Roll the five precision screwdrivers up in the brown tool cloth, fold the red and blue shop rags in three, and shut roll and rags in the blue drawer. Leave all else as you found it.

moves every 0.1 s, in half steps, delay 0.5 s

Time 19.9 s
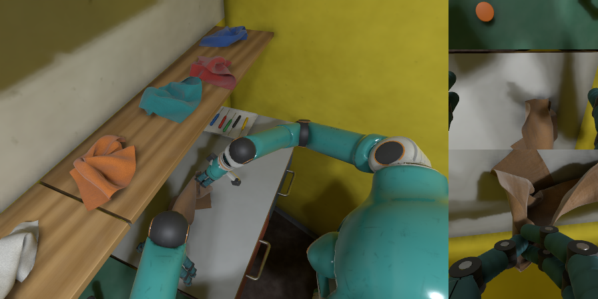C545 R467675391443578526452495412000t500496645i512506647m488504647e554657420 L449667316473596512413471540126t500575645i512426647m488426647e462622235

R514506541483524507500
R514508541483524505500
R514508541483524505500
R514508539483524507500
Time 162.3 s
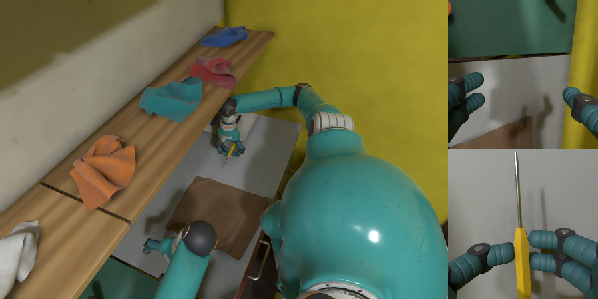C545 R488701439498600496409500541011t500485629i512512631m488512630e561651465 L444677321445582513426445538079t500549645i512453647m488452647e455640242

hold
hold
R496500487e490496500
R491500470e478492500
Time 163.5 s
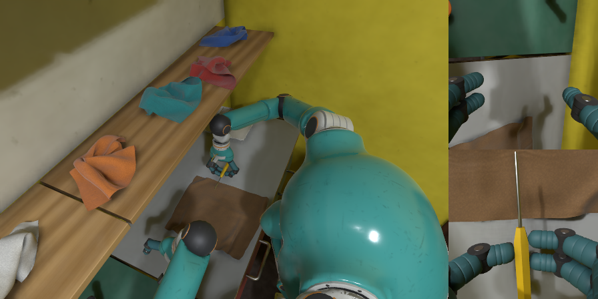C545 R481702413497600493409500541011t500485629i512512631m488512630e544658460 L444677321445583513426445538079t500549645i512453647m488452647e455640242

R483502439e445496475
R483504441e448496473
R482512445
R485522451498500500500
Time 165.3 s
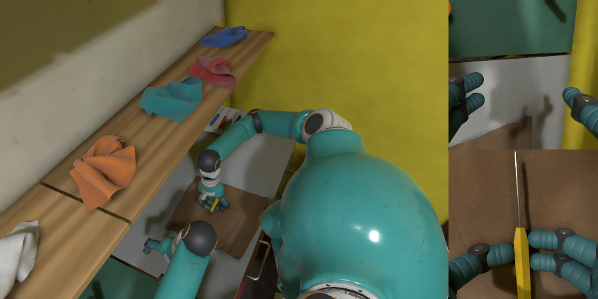C545 R473708381497600493409500541011t500484629i512512631m488512631e517664446 L444677321445582513426445538079t500549645i512453647m488452647e455640242

hold
hold
hold
hold
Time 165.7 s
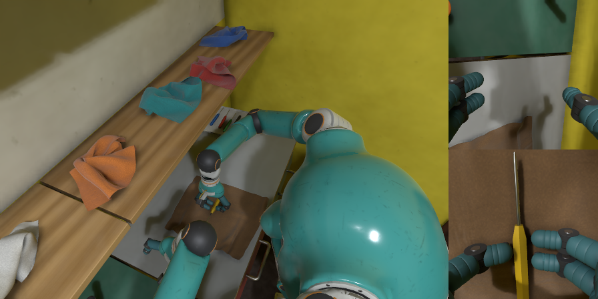C545 R473708381497600493409500541018t500481630i512516631m488516631e517664446 L444677321445582513426445538079t500549645i512453647m488452647e455640242

R500486500
R500472500
R500464500
R500468500e487472506
R500480500e489476506
R500492500
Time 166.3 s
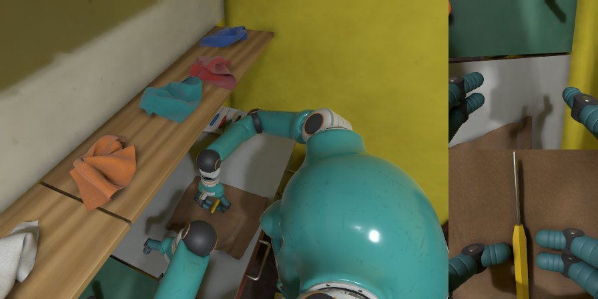C545 R473708381497600493409500541022t500480630i512519631m488519631e517664446 L444677321445582513426445538079t500549645i512453647m488452647e455640242

hold
hold
hold
Re504524490
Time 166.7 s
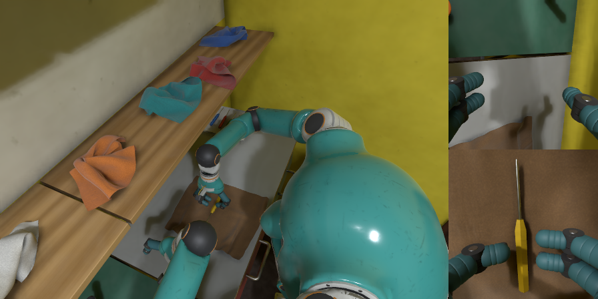C545 R473702381497600493409500542022t500480630i512519631m488519631e515660447 L444677321445582513426445538079t500549645i512453647m488452647e456640242

Re509546479
Re511556471
Re511554467
Re508538477
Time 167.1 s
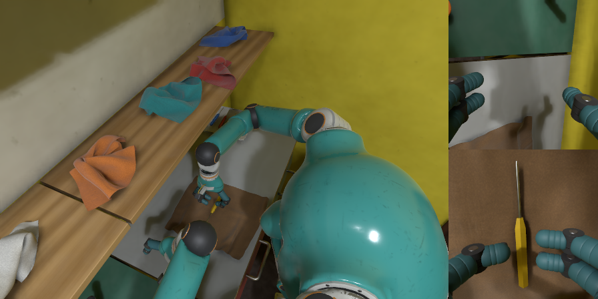C545 R473701381497600493409500541022t500480630i512519631m488519631e514658447 L444677321445582513426445538079t500549645i512453647m488452647e455640242

hold
R500500502502500500500
hold
hold
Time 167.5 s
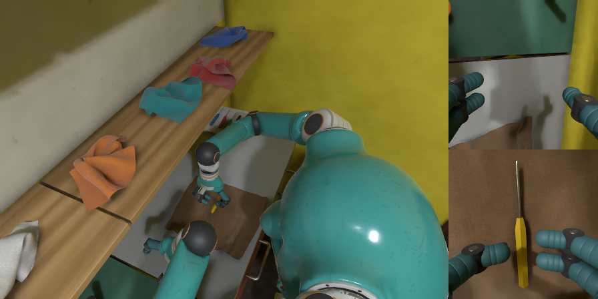C545 R472701381497600492409500541022t500480630i512519631m488519631e516666444 L443677321445582513426444538079t500549645i512453647m488452647e455640242

R503498521502500500500e509482520
R507496546504500499500e517458543
R509494570507500497500e528430565
R513492585507500495500e537414571
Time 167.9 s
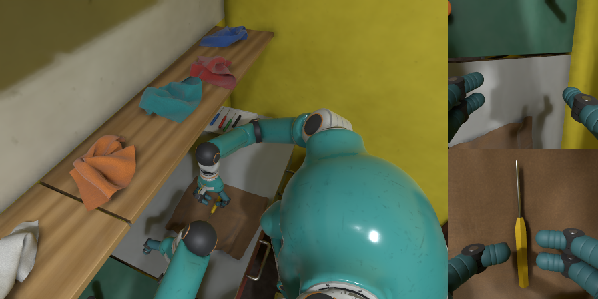C545 R473701381497600493409500542022t500480630i512519631m488519631e517671441 L443677321445582513426445538079t500549645i512453647m488452647e455640242

R514490593507500497500e549424562
R516492594507500497500
R516496594
R517498594
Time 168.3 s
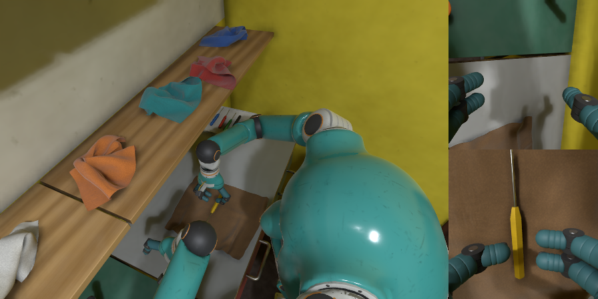C545 R473700386497600495409500541022t500480630i512519631m488519631e518667445 L443677321445582513426445538079t500549645i512453647m488452647e455640242

R519500594
R519500594
R519500594
R517500594
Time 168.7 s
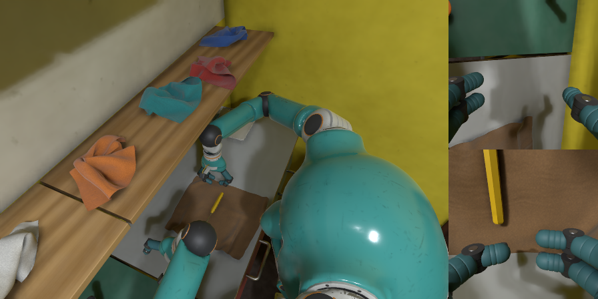C545 R476699405500600500409500541022t500480630i512519631m488519631e528652458 L444678321445583513426445538079t500549645i512453647m488452647e455640242

R517500594e555464511
R519500594e550466506
R520500592
R517500594
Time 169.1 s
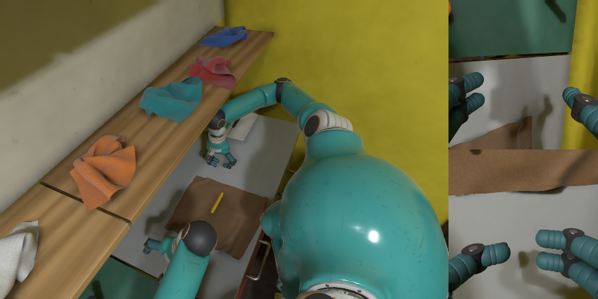C545 R480699426500600500409500541022t500480630i512519631m488519631e544642465 L444677321445582513426445538079t500549645i512453647m488452647e455640242

R519504594
R519500594
R519500594
R522502593
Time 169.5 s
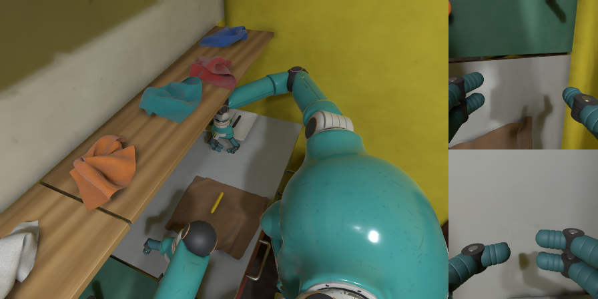C545 R484699446500600500409500541022t500480630i512519631m488519631e555634468 L444677321445583513426445538079t500549645i512453647m488452647e455640242

R524504593
R526504593
R528506592502500500500
R529508588
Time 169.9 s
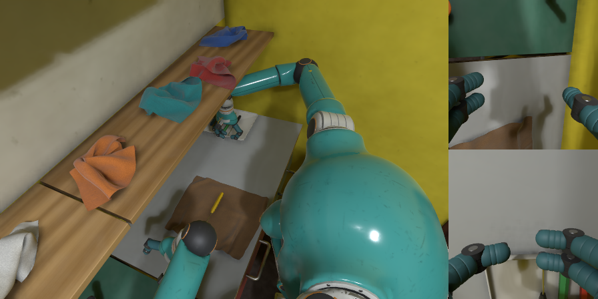C545 R488699466500600500409500541022t500480630i512519631m488519631e562627468 L443677321445582513426445538079t500549645i512453647m488452647e456640242

R523506571
R515504549
R508502524
hold
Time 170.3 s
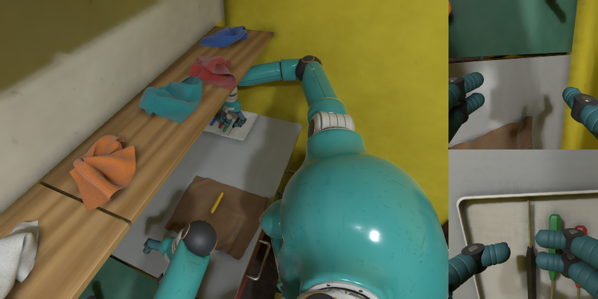C545 R493699486500600499409501541022t500480630i512519631m488519631e564625468 L444677321445582513426445538079t500549645i512453647m488452647e456640242

R500500502
hold
hold
R502506500
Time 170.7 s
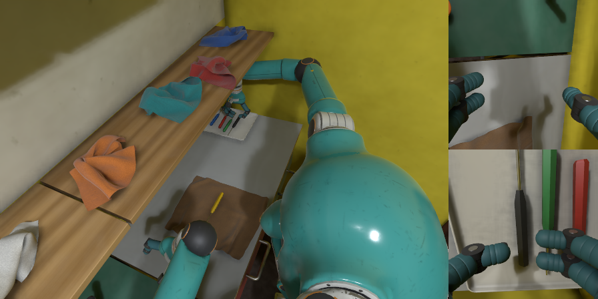C545 R498700501500600500409500541022t500480630i512519631m488519631e564628468 L444677321445582513426445538079t500549645i512453647m488452647e456640242

R504512503
R505518505
R505518505
R504518503
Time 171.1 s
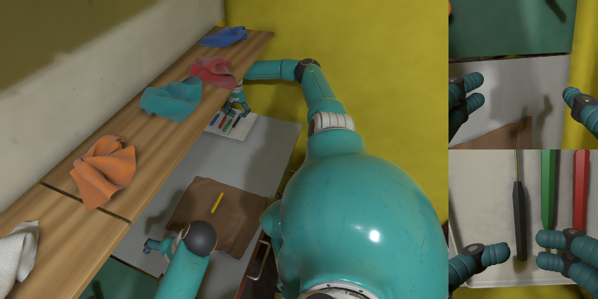C545 R499701503500600500409500541022t500480630i512519631m488519631e563628468 L444677321445582513426445538079t500549645i512453647m488452647e456640242

R502518502
R500518500
R500516500
R500510500
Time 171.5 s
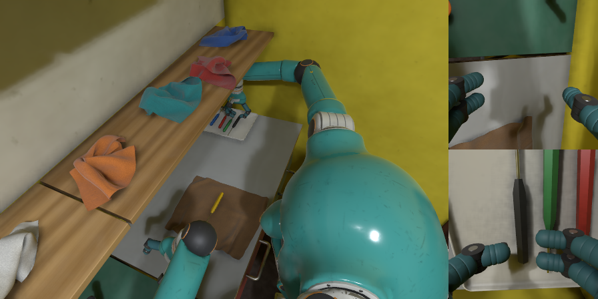C545 R499703503500600500409500541022t500480630i512519631m488519631e563629468 L444677321445582513426445538079t500549645i512453647m488452647e456640242

hold
hold
R504506501
R508506501
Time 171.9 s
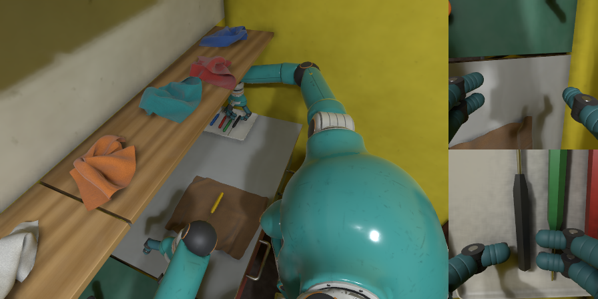C545 R500707504500600500409500541022t500480630i512519631m488519631e563632468 L444677321445582513426445538079t500549645i512453647m488452647e456640242

R510506502i500502502
R508508501
hold
hold
hold
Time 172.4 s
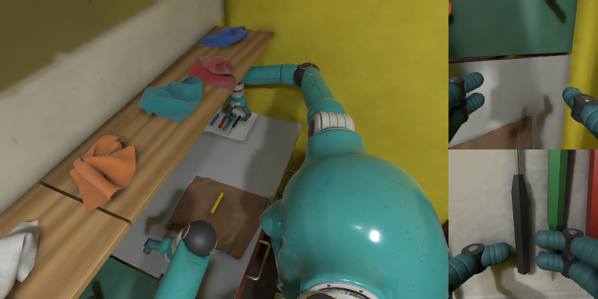C545 R500708504500600500409500541022t500480630i512518630m488519631e563632468 L444677321445582513426445538079t500549645i512453647m488452647e456640242

R500502498500500500500
hold
hold
Rt500505500i500496500m500496500
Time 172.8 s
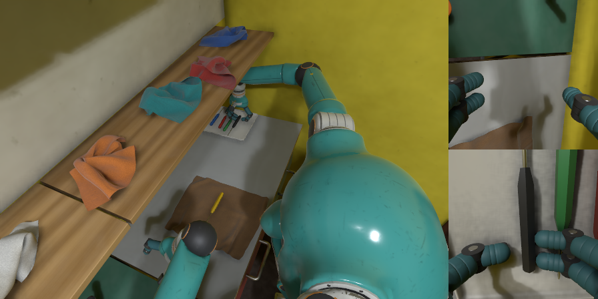C545 R501708504500600500409500541022t500480630i512519631m488519631e564632468 L444677321445582513426445538079t500549645i512453647m488452647e456640242

Ri500495500m500495500
Rt500505500i500495500m500495500
Rt500503500i500495500m500495500
R500502500t500503500i500494500m500495500
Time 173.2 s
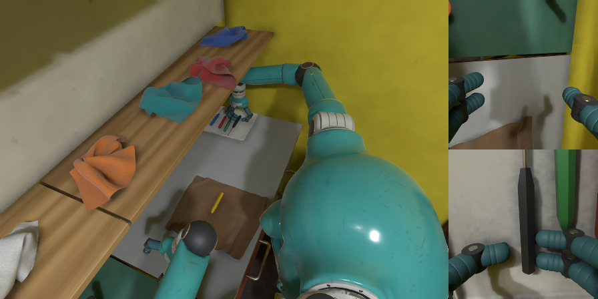C545 R501709504500600500409500542022t500480630i512519631m488519631e565632468 L444677321445582513426445538079t500549645i512453647m488452647e456640242

Rt500498500m500495500
Rt500500499i500499499m500499499
Rt500502498i500498498m500499498
Ri500499498
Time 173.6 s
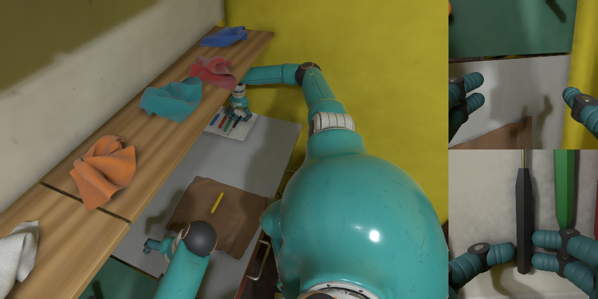C545 R501708504500600500409499542013t500485630i512515631m488514631e565632468 L444677321445582513426445538079t500549645i512453647m488452647e456640242

Rt500504498i500498499m500498499
hold
hold
R500504500m500497499
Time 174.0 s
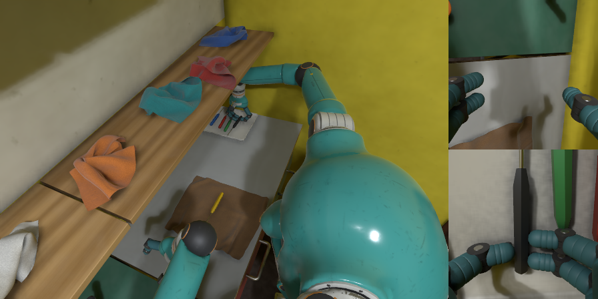C545 R501708504500600500409499541011t500484630i512513631m488511631e564632468 L444677321445582513426445538079t500549645i512453647m488452647e456640242

hold
hold
R502498500
R502490500
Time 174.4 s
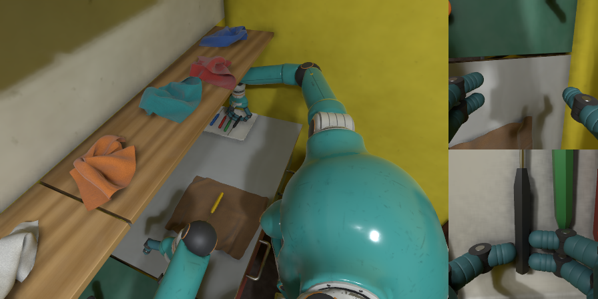C545 R501708504500600500409499541010t500486629i512513630m488512631e564632468 L444677321445582513426445538079t500549645i512453647m488452647e456640242

R500484500
R498482500i500498500
R500482500
R500484500i500498499
R500484500t500503499m500497499
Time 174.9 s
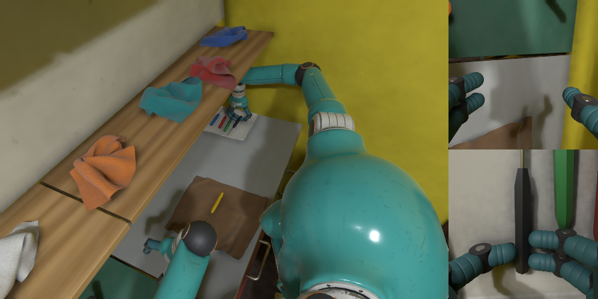C545 R501708504500600500409500541009t500486629i512513630m488511631e564632468 L444677321445583513426445538079t500549645i512453647m488452647e456640242

R500484500i500498499
R500490500
hold
hold
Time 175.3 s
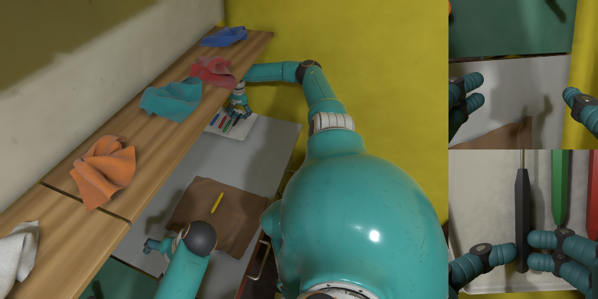C545 R501704504500600500409500541008t500486629i512512631m488511630e565629468 L444677321445582513426445538079t500549645i512453647m488452647e456640242

R500500500
R499500496
R493500483
R488498464
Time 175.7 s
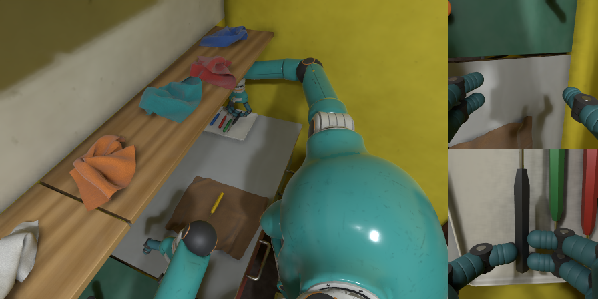C545 R501702504500600500409500541008t500486629i512512631m488511630e565628468 L444677321445582513426445538079t500549645i512453647m488452647e456640242

R479498444e500482500
R475496429
R472496423
R472496423
R474500423
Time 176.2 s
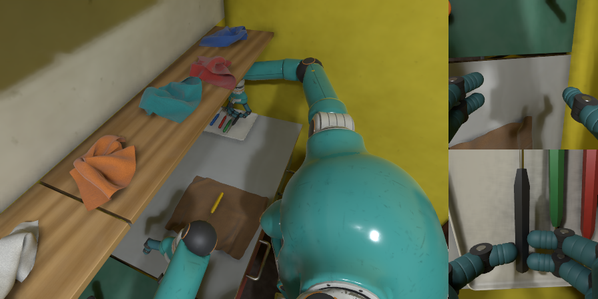C545 R500702501500600500409500541008t500486629i512512631m488511630e565627468 L444677321445582513426445538079t500549645i512453647m488452647e456640242

R478500422
R480500420498500500500
R482500420
R484500421
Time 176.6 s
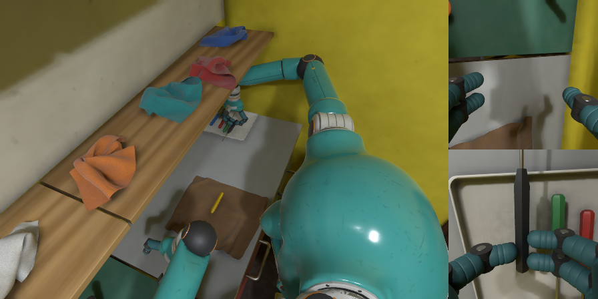C545 R495701486500600501409500541008t500486629i512512631m488511630e565624468 L443677321445582513426445538079t500549645i512453647m488452647e455640242

R485500419
R483500418
R482500420
R484500421
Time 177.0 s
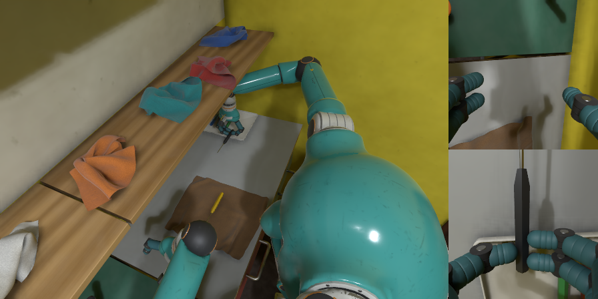C545 R490701469500600500409500541008t500486629i512512631m488511630e563626468 L444677321445582513426445538079t500549645i512453647m488452647e455640242

R484500421
R482500420
R482500420
R482500420
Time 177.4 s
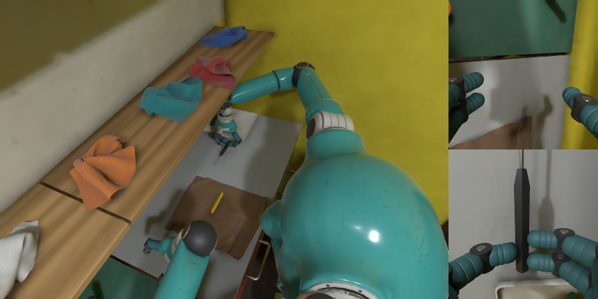C545 R486701452500600500409500541008t500486629i512512631m488511630e559631468 L444677321445582513426445538079t500549645i512453647m488452647e455640242

R484500421
R484500421
R482500420
R482502420
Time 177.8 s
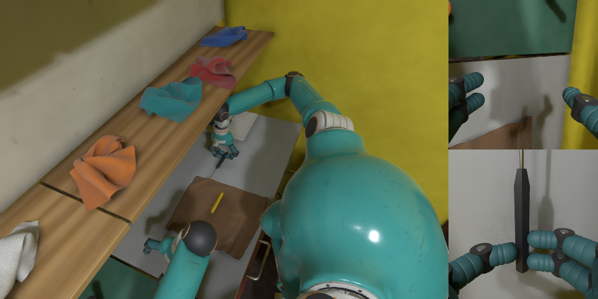C545 R483701435500600500409500541008t500486629i512512631m488511630e552639467 L444677321445582513426445538079t500549645i512453647m488452647e455640242

R480504420
R478508422e433526463
R477510426e435508465
R481510440498500500500e448504471
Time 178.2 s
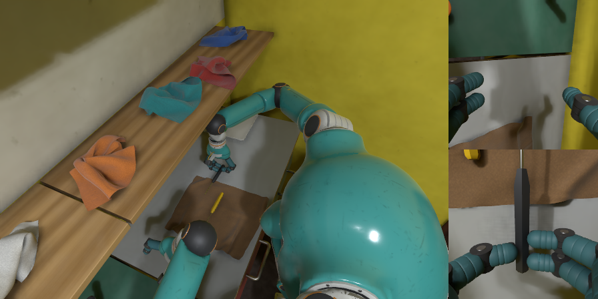C545 R479701418500600500409499541008t500486629i512512631m488511630e540648463 L444677321445582513426445538079t500549645i512453647m488452647e455640242

R486506459e465506476
R495506481
R497500493
hold
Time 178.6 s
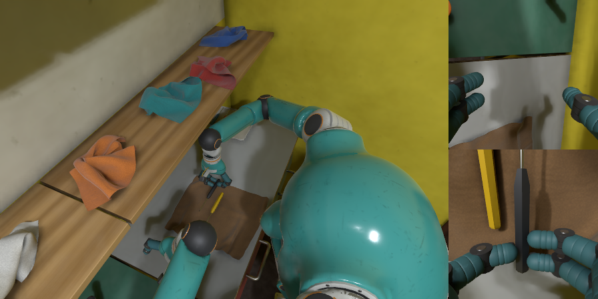C545 R475702401500600501409499541008t500486629i512512631m488511630e526655456 L444677321445583513426445538079t500549645i512453647m488452647e455640242

R500500500
hold
R500504502500498500500
R500510502
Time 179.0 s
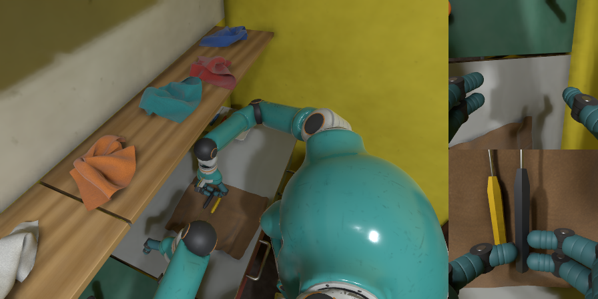C545 R472703393500600500409500542008t500486629i512512631m488511630e518656451 L443677321445582513426445538079t500549645i512453647m488452647e455640242

R500512500500496500500
R500512500500496500500
R500510500500496500500
R500510500500496500500
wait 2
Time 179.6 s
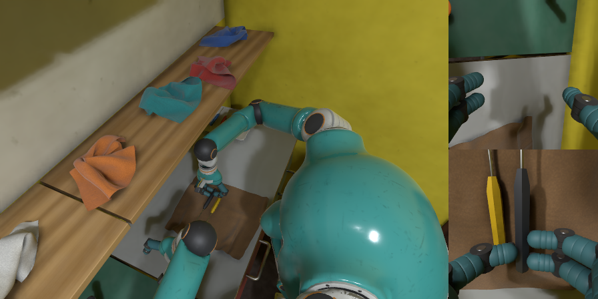C545 R472704393500600500409500541008t500486629i512512631m488511630e519657451 L444677321445582513426445538079t500549645i512453647m488452647e455640242

hold
R498500500t500501499m500498499
R496500501t500500499i500499500m500499500
Rt500498500i500502500m500502500
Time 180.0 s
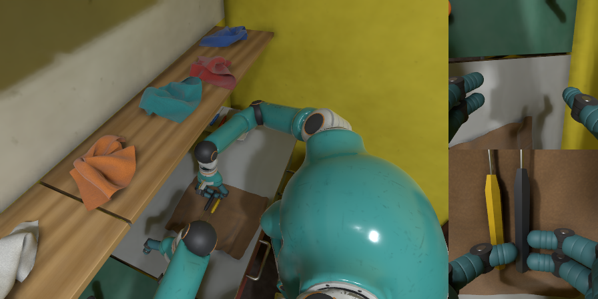C545 R472707393500600500407500538008t500486629i512512631m488511630e519658451 L444677321445582513426445538079t500549645i512453647m488452647e455640242

R498500502t500497500i500503500m500503500
R498500502t500496500i500505500m500505500
R498500502t500496500i500505500m500506500
hold
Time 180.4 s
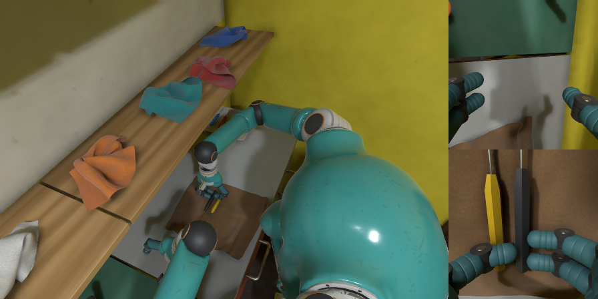C545 R472707393500600500407500538008t500486629i512512631m488511630e519658451 L444677321445582513426445538079t500549645i512453647m488452647e455640242

hold
hold
hold
R500480500
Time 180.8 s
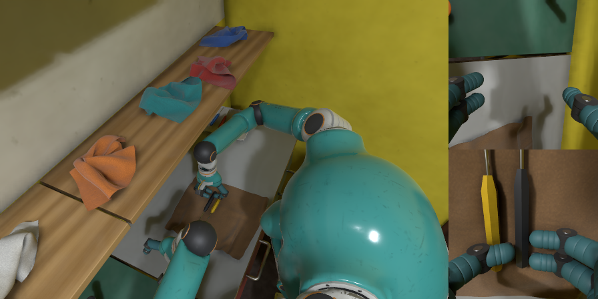C545 R471707394500600500407500538013t500483629i512514631m488513631e519658451 L444677321445582513426445538079t500549645i512453647m488452647e455640242

R501462506
R507464533500502500500
R514482563500504498500
R519494582500506500500
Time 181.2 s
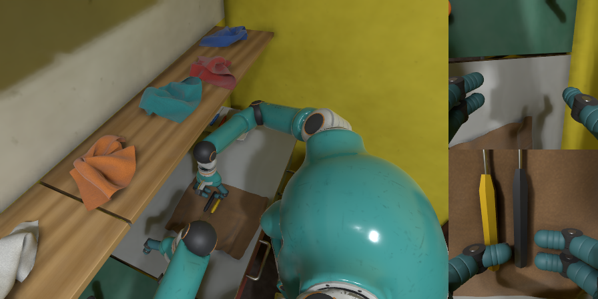C545 R471707394500600500407500538020t500481629i512518631m488518631e519658451 L444677321445582513426445538079t500549645i512453647m488452647e455640242

R519498586500506500500
R516498588
R512498587
R510500589
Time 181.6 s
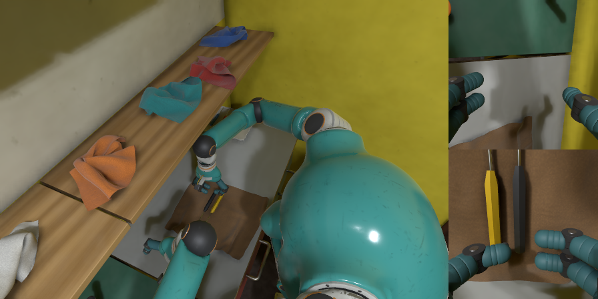C545 R472701396500600500408500538020t500481629i512518631m488518631e520654453 L443677321445582513426445538079t500549645i512453647m488452647e455640242

R510500589
R511500587
R510500589
R510500589
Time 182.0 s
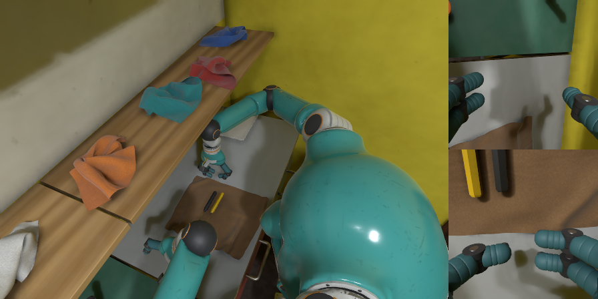C545 R475700414500600500409500541020t500481629i512518631m488518631e533647461 L444677321445582513426445538079t500549645i512453647m488452647e455640242

R510500589
R511500587
R508500588
R508500588
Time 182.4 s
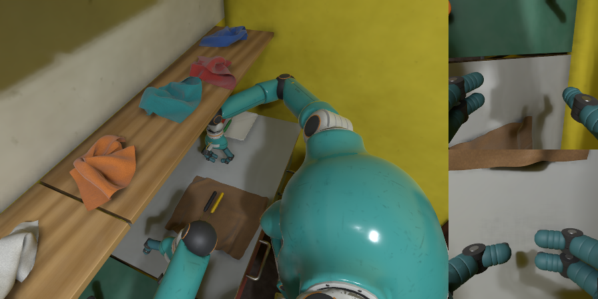C545 R478700433500600500409500541020t500481629i512518631m488518631e545640466 L444677321445582513426445538079t500549645i512453647m488452647e455640242

R511500587
R512500589
R514502587e512484500
R518504588502500502500
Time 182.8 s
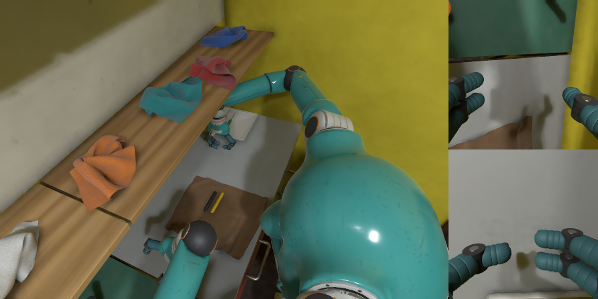C545 R480700453500600499409501541020t500481629i512518631m488518631e553633468 L444677321445582513426445538079t500549645i512453647m488452647e455640242

R519504582
R516508565
R511504546
R506502523
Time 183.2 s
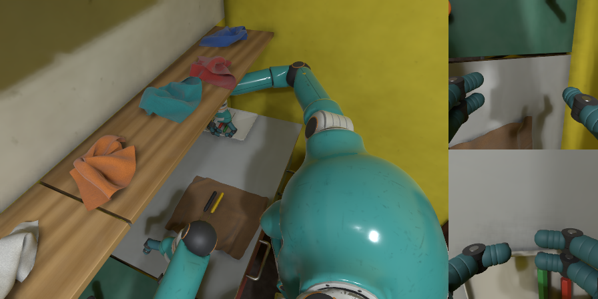C545 R482700471501600499409501541020t500481629i512518631m488518631e556630468 L444677321445582513426445538079t500549645i512453647m488452647e455640242

hold
hold
hold
R500506500
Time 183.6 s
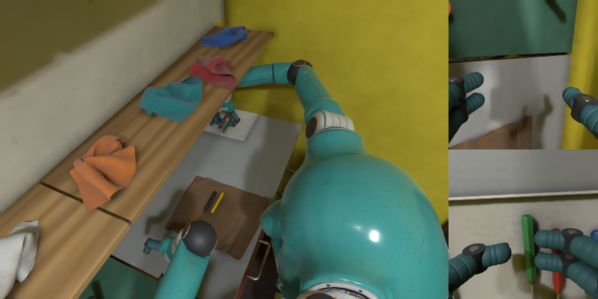C545 R486701488500600499409500541020t500481629i512518631m488518631e557629468 L444677321445582513426445538079t500549645i512453647m488452647e456640242

R500514500500498500500
R500518500
R500518500500498500500
R500518500500496500500
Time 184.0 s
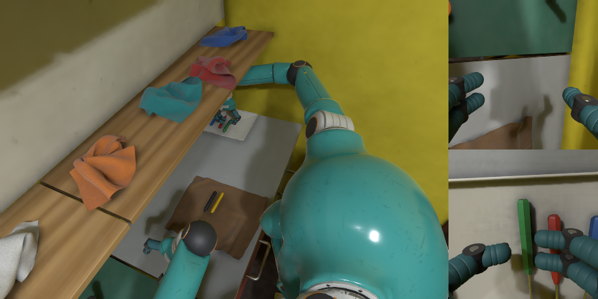C545 R487702491500600500409500541020t500481629i512518631m488518631e557630468 L444677321445582513426445538079t500549645i512453647m488452647e456640242

R500518498
R500516498
R500514500
R502514498500500498500
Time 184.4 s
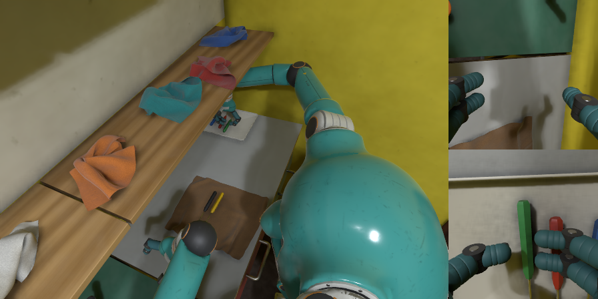C545 R487704491500600500409500540020t500481629i512518631m488518631e557631468 L444677321445582513426445538079t500549645i512453647m488452647e456640242

R502514498
Rm500502502
Ri500502502
hold
